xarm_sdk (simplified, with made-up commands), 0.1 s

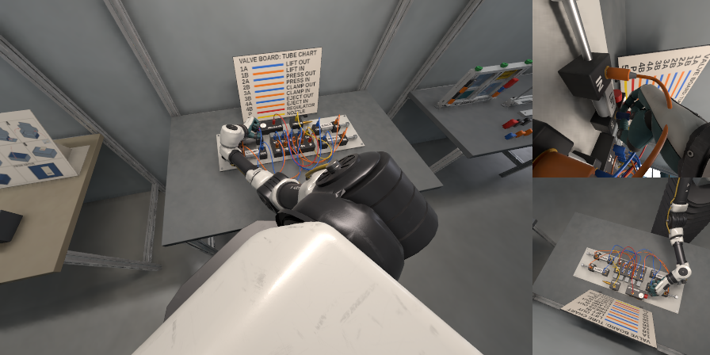R 490 -463 53, -38 -66 -64, 86 -51 2, 0, tips 12 36 104, 18 58 108, 7 45 63, -10 43 56, -22 42 51. Base. Head -45 60. Camera 35 -47 695, 35 -35 -87, -71 -71 0
arm.set_servo_cartesian([489.9, -462.9, 53.2, 177.9, 50.0, 57.4])
arm.set_gripper_position(1)
arm.move_thumb(11.6, 36.5, 103.6)
arm.move_index(18.3, 58.1, 108.1)
arm.move_middle(6.8, 45.1, 62.9)
arm.move_ring(-9.8, 42.7, 55.9)
arm.move_little(-21.9, 41.9, 51.3)
base.move(0.0, 0.0, 0.0)
head.move(-44.9, 60.0)

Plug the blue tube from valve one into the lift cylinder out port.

arm.set_servo_cartesian([485.6, -459.8, 35.0, 180.3, 50.0, 59.3])
arm.set_gripper_position(0)
arm.move_thumb(19.8, 54.9, 93.5)
arm.move_index(23.1, 37.4, 94.1)
arm.move_middle(6.8, 45.0, 63.1)
arm.move_ring(-10.0, 41.9, 56.5)
arm.move_little(-21.3, 41.3, 51.6)
